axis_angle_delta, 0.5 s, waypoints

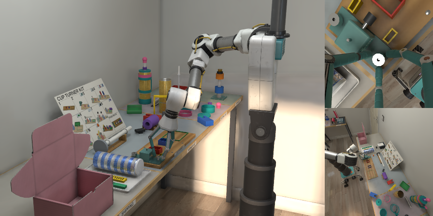R 451 -103 44, 26 -2 -97, -96 -7 -26, 31, tips 0 -22 200, 19 11 200, -19 11 200. Base. Camera -169 1740 869, 30 -91 -30, -95 -32 0

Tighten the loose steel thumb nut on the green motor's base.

position: 0.0 0.0 -0.4; rotation: -0.25 0.02 0.97 56.7; thumb: 0.0 0.0 0.0; index: 0.0 0.0 0.0; middle: 0.0 0.0 0.0
base: 0.0 0.0 0.0
